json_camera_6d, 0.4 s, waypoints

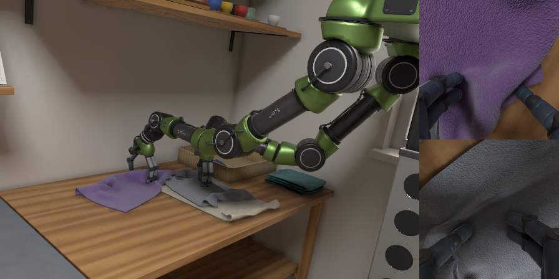R -27 159 1481, -12 97 23, 30 26 -92, 43, tips 0 -31 146, 12 30 147, -12 30 147. L -262 137 1439, -14 96 25, -85 -25 46, 69, tips 0 43 146, 12 -42 147, -12 -43 147. Base. Camera 533, 13 -96 -23
{"right": {"position": [-0.027, 0.159, 1.481], "rotation": [0.946, 0.040, 0.323, 0.303, 0.257, -0.918], "gripper": 0.043, "thumb": [0.000, -0.031, 0.146], "index": [0.012, 0.030, 0.147], "middle": [-0.012, 0.030, 0.147]}, "left": {"position": [-0.262, 0.137, 1.439], "rotation": [-0.501, 0.144, -0.854, -0.854, -0.246, 0.459], "gripper": 0.069, "thumb": [0.000, 0.043, 0.146], "index": [0.012, -0.042, 0.147], "middle": [-0.012, -0.043, 0.147]}, "base": [0.000, 0.000, 0.000]}

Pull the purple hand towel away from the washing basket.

{"right": {"position": [-0.027, 0.162, 1.482], "rotation": [0.945, 0.042, 0.323, 0.303, 0.257, -0.918], "gripper": 0.043, "thumb": [0.000, -0.031, 0.146], "index": [0.012, 0.029, 0.147], "middle": [-0.012, 0.029, 0.147]}, "left": {"position": [-0.263, 0.140, 1.439], "rotation": [-0.501, 0.143, -0.854, -0.854, -0.243, 0.460], "gripper": 0.069, "thumb": [0.000, 0.044, 0.146], "index": [0.012, -0.041, 0.147], "middle": [-0.012, -0.042, 0.147]}, "base": [0.000, 0.000, 0.000]}
